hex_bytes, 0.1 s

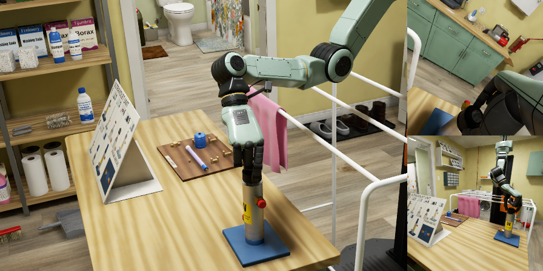R 71 608 1091, 0 100 0, 15 0 -99, 26, tips 19 25 148, 19 86 150, 8 54 76, -14 51 68. Camera 830, -3 42 91, 100 8 0

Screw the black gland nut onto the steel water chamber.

8027FA8028008039E2E838097F680D800800800800800800800800800
